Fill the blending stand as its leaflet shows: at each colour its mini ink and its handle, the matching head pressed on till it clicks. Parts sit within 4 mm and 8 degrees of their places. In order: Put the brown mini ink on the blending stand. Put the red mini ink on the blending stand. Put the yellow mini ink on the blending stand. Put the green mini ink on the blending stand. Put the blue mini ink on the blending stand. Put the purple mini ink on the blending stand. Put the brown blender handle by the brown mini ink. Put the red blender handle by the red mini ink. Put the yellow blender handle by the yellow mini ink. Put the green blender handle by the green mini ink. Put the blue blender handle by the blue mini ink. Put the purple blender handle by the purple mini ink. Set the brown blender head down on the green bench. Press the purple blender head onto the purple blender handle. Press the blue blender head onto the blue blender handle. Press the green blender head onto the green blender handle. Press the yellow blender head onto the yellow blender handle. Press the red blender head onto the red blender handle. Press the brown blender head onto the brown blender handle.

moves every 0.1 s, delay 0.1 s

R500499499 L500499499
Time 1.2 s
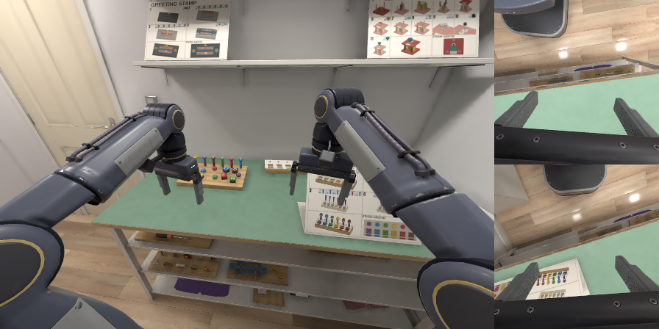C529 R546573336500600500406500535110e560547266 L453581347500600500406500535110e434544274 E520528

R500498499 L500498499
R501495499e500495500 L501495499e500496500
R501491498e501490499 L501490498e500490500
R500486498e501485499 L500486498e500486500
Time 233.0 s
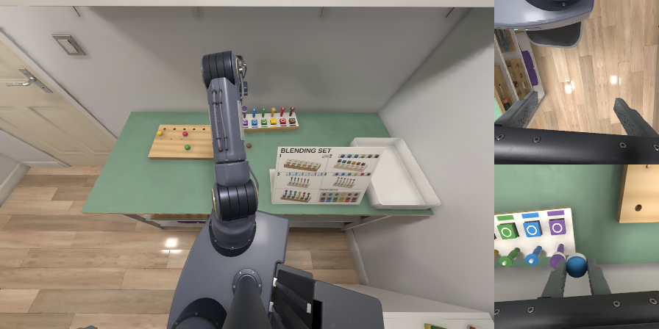C560 R493657438499599514400500494029e488568359 L413623202500600500474500403110e470534157 E425560

R547514516
R536518512
R521518506
R508510502
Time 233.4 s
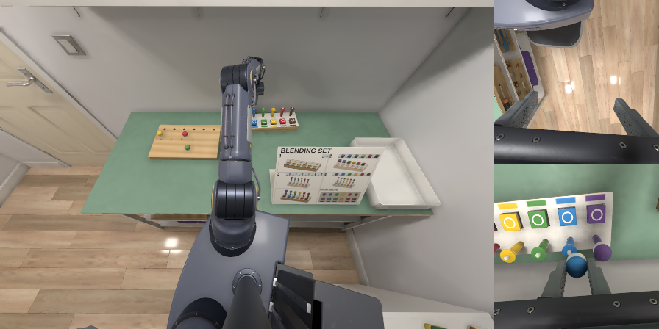C560 R510664444499599514400500495029e495579364 L413623201500600500474500403110e470534157 E425560

R502503500
hold
hold
R500502499
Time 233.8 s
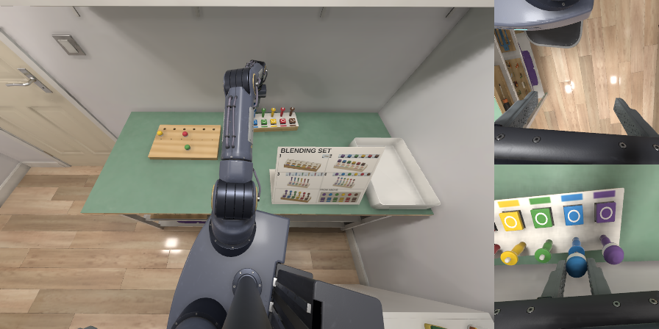C560 R511666444499599514400500494029e496580365 L413623201500600500474500403110e470534157 E425560

R500505499
R500507499
R500507499
R500506499
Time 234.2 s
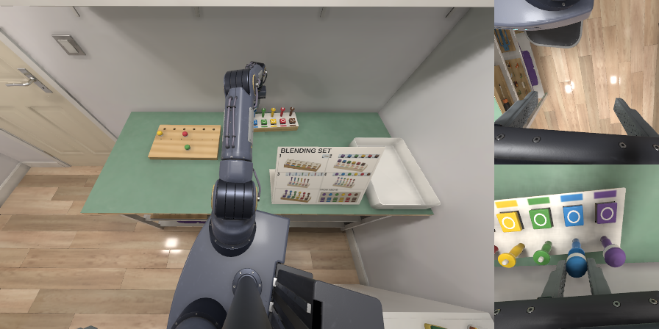C560 R511668444499599514400500494029e496581365 L413623201500600500474500403110e470534157 E425560

R501504499
hold
hold
hold
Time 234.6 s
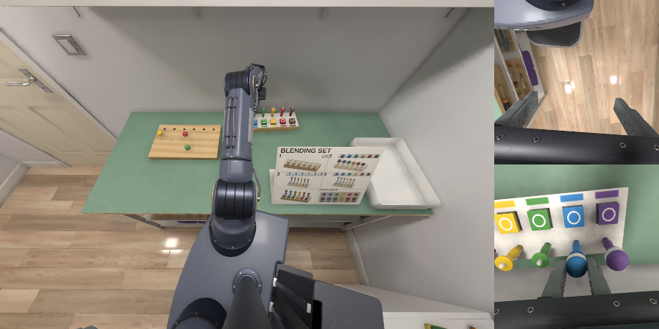C560 R511670445499599514400500494029e496582366 L413623202500600500474500403110e470534157 E425560

R500501499
R500503498
R500505498
R499507498
R499509498
R500510498
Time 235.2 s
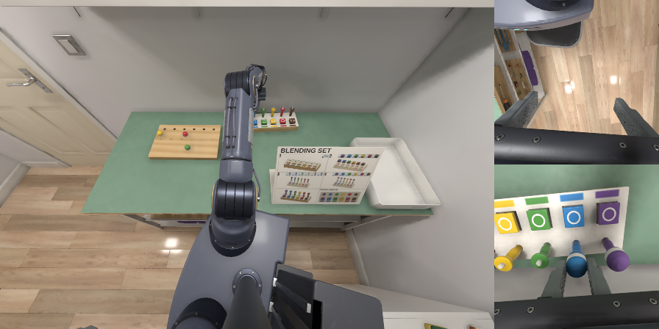C560 R511671445499599515400500494029e496582366 L413623202500600500474500403110e470534158 E425560

R500512498
R500512498
R500513498
R500500499
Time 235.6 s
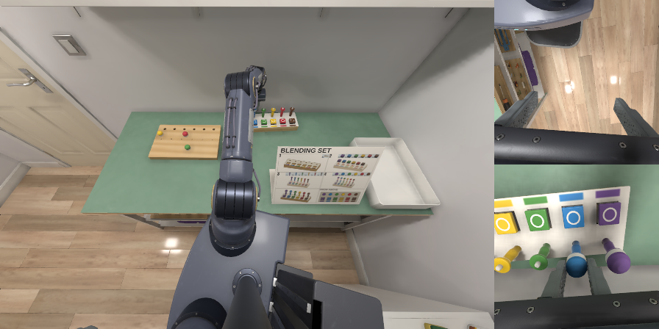C560 R511672445500599515400500494029e496583367 L413623202500600500474500403110e470534158 E425560

hold
hold
hold
hold
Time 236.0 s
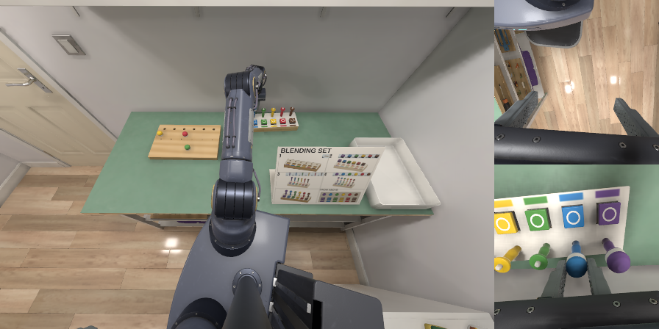C560 R511671445499599514400500495029e496583366 L413623202500600500474500403110e470534157 E425560

hold
R500500498500500500514
R500500497
hold
hold
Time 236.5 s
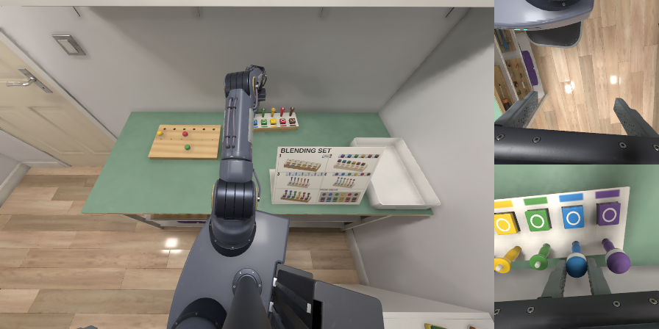C560 R511672444499599514400500495043e496583366 L413623202500600500474500403110e470534157 E425560

hold
hold
hold
hold
R501489499
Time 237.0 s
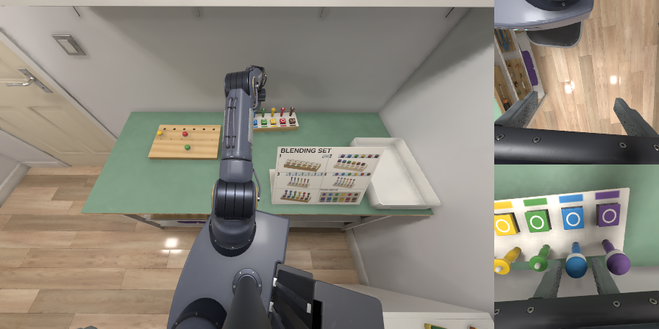C560 R511672444499599514400500494043e496582366 L413623201500600500474500403110e470534157 E425560

R500478499
R495467496
R488464491
R474473482
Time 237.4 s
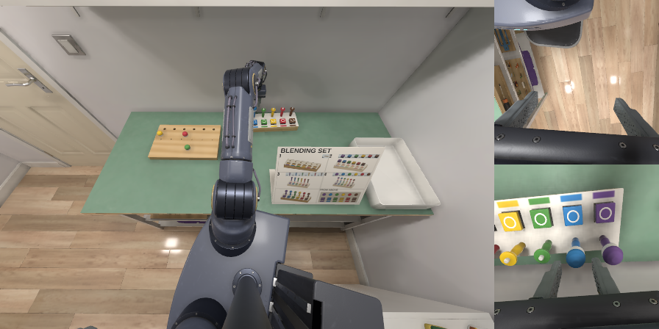C560 R510662443500599514400500495043e494574362 L413623201500600500474500403110e470534157 E425560

R463488475
R457496472
R456498471
R456498470
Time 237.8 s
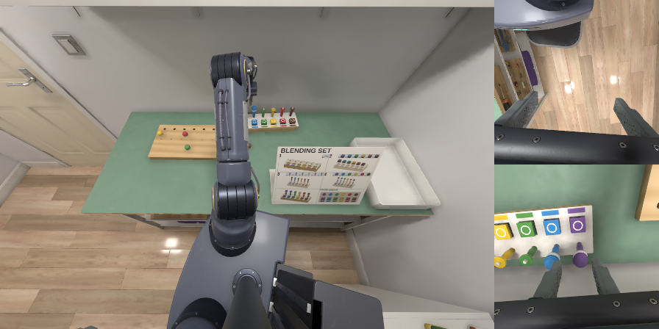C560 R494657433500599515400500495043e486562354 L413623201500600500474500403110e470534157 E425560

R456498470
R456499470
R456499470499500501500
R456499470
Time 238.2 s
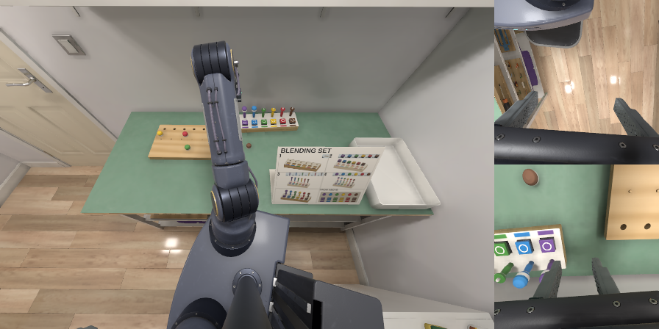C560 R475657421499599514400500495043e479554347 L413623202500600500474500403110e470534157 E425560

R456499471
R455500470
R455501470
R456503470
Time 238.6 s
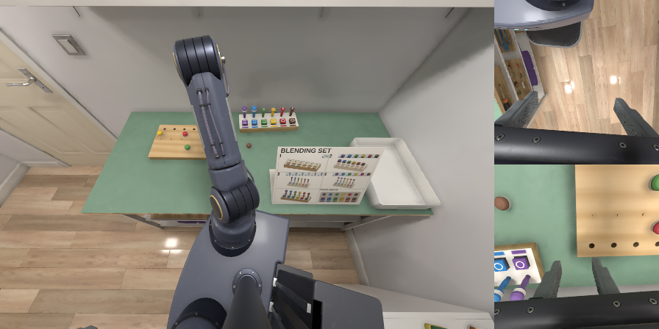C560 R456657409499599514400500495043e472550341 L413623202500600500474500403110e470534157 E425560

R457505471
R458507471
R457509471
R459514472
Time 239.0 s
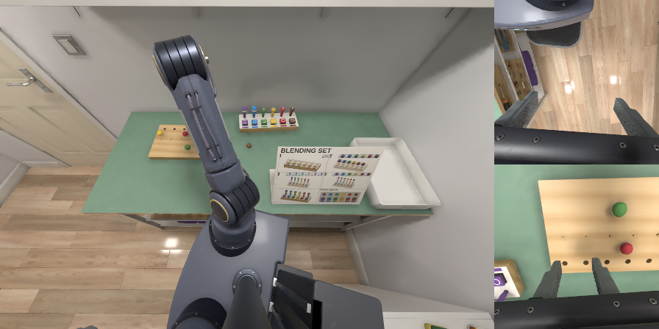C560 R437660397499599514400500495043e463550336 L413623202500600500474500403110e470534157 E425560

R461519474
R466527477
R472533481
R483532488
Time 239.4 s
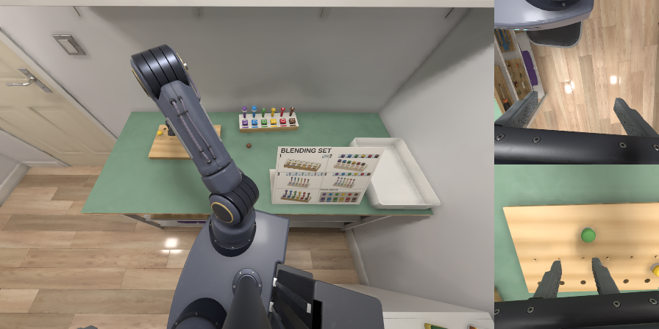C560 R421670387499599514400500495043e451556335 L413623202500600500474500403110e470534157 E425560

R493524495
R499513498
hold
R501499499500500500500
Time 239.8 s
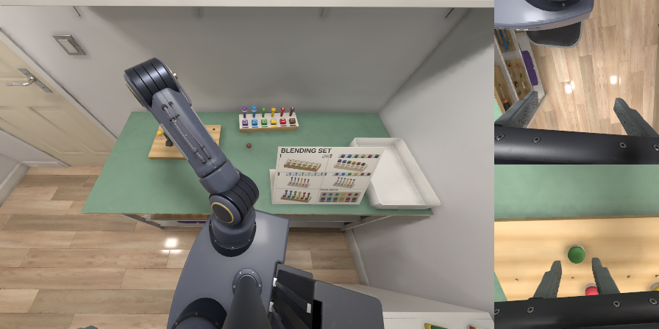C560 R418679384499599514400500495043e448560336 L414623202500600500474500403110e471534157 E425560

hold
R501500500
R501506501
R501512502
R501517502
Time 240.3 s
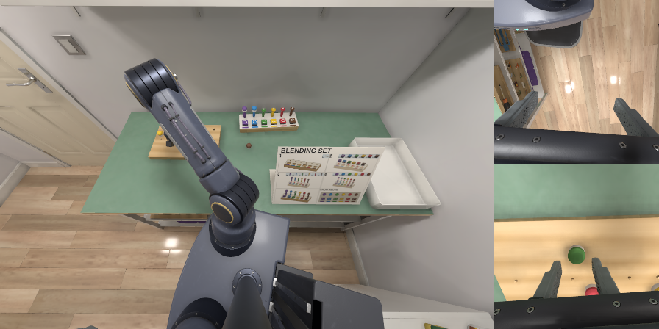C560 R418681385499599514400500495043e447562337 L413623202500600500474500403110e470534157 E425560

R500519503
R500517502
R501511501
hold
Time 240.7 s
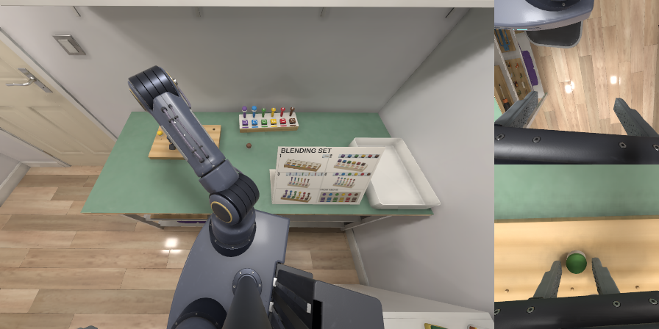C560 R418688386499599513400500495043e444567340 L414623202500600500474500403110e470534157 E425560

hold
R500499499
R500499499500500500475
hold
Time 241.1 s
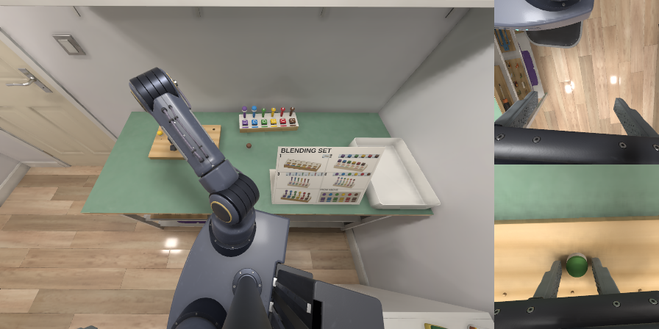C560 R418689386499599514400500495043e444567340 L414623202500600500474500403110e470534157 E425560

R501500500
hold
hold
hold
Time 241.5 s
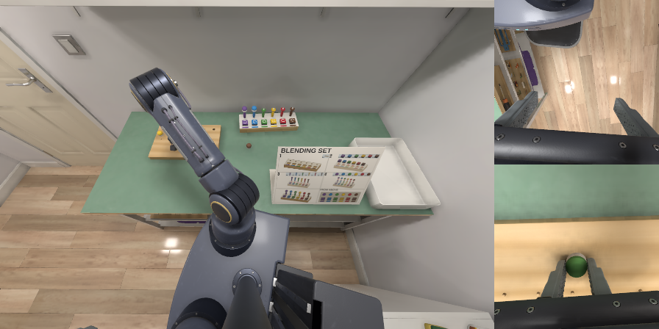C560 R418689386499599513400500495029e444567340 L413623202500600500474500403110e470534157 E425560

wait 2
R501488500
R503475501
R510461504
R517454507
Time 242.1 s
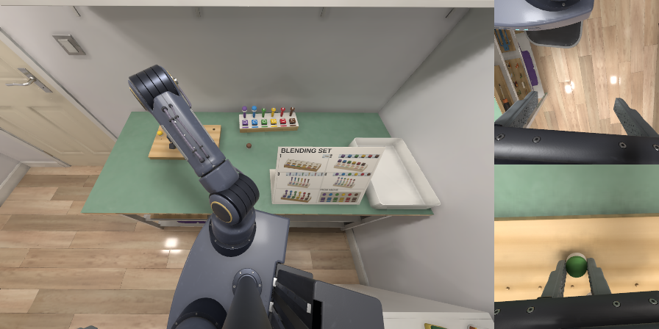C560 R419682387499599514400500495029e448561338 L414623202500600500474500403110e471534157 E425560

R526454513
R534461517
R541468521
R545474524
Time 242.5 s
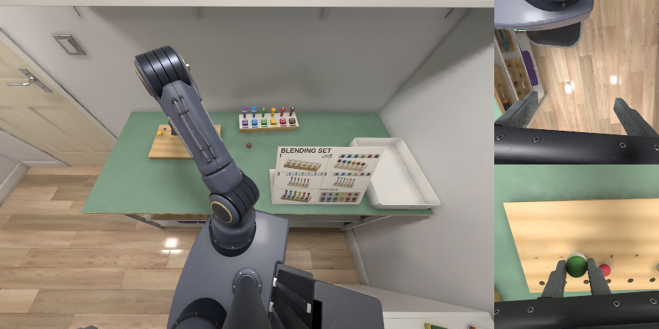C560 R430664393499599514400500495029e461551336 L413623202500600500474500403110e470534157 E425560

R548480526
R547485525
R548489525
R551491526
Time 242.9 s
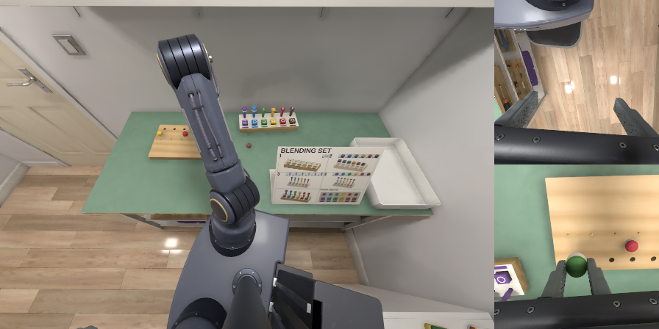C560 R450656404499599513400500495029e472549339 L413623202500600500474500403110e470534157 E425560

R552494527501500499500
R551496527
R550498527
R551499527
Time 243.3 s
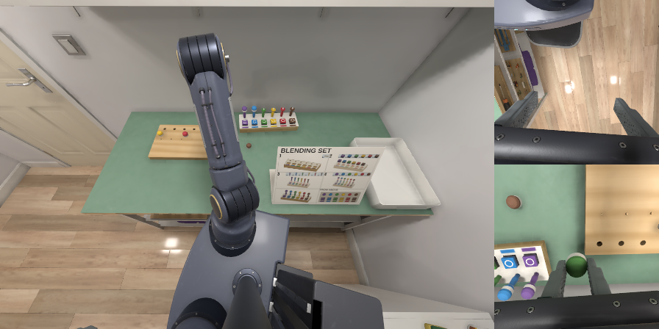C560 R471654416500599514400501495029e480552345 L413623202500600500474500403110e470534157 E425560

R550501526
R550501526
R550502526
R551503526
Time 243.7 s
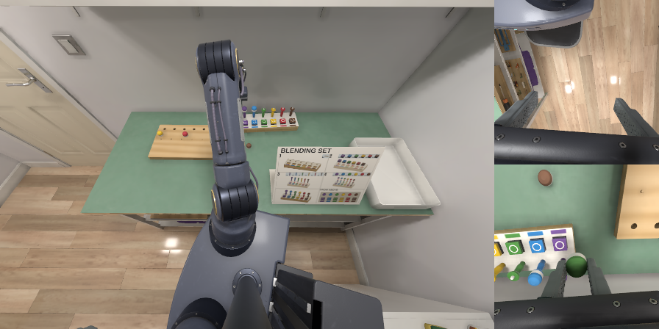C560 R493655427500599514400501495029e488559353 L413623202500600500474500403110e470534157 E425560

R549505525
R550506526
R548510526
R544514523
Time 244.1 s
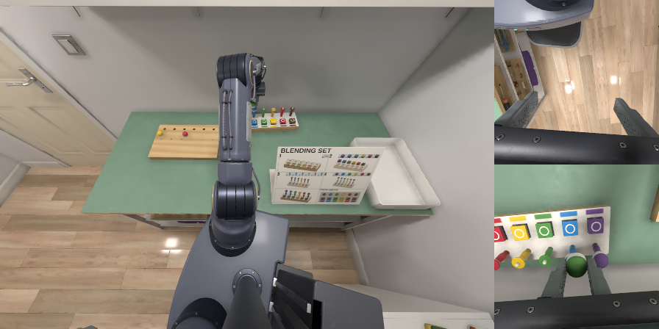C560 R514658439500599514400500495029e497573361 L413623202500600500474500403110e470534157 E425560

R532518516
R519518509
R508511503
hold
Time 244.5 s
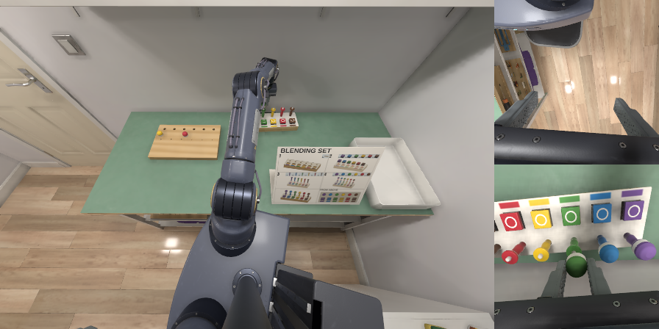C560 R525665445500599514400500495029e503584365 L413623201500600500474500403110e470534157 E425560

hold
hold
R499503500
R499506500
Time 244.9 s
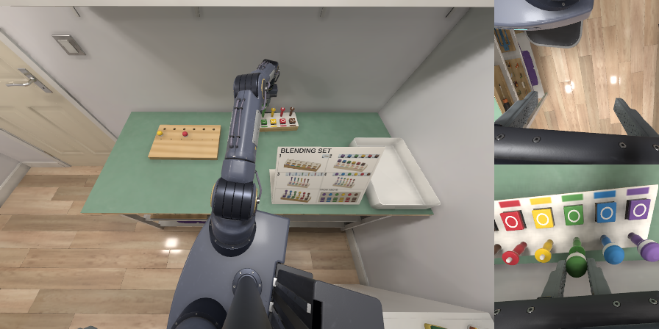C560 R526666445500599514400501495029e503584366 L413623201500600500474500403110e470534157 E425560

R499508500
R500506500
R500505499
R500504499
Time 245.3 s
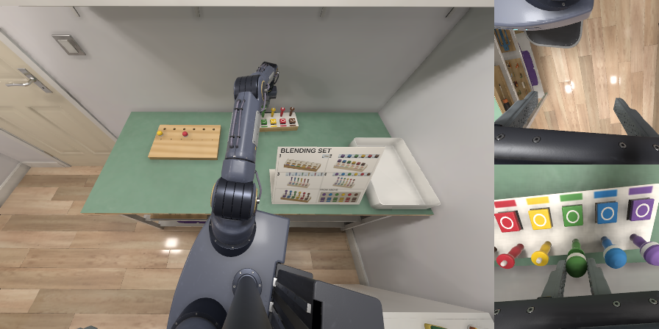C560 R525669446500599514400501495029e503586366 L413623201500600500474500403110e470534157 E425560

R500503499
hold
hold
hold
R500503498
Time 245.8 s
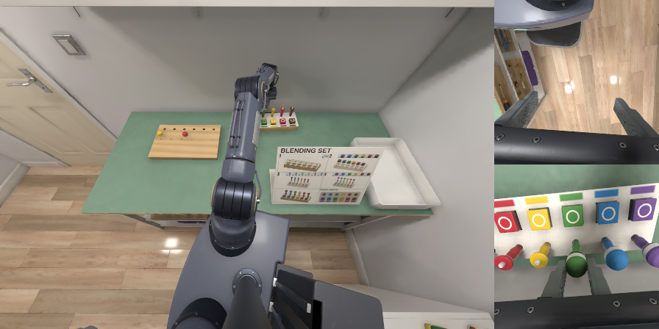C560 R525670446500599514400501495029e503587367 L413623202500600500474500403110e470534157 E425560

R500505498
R500506498
R500508498
R500510498
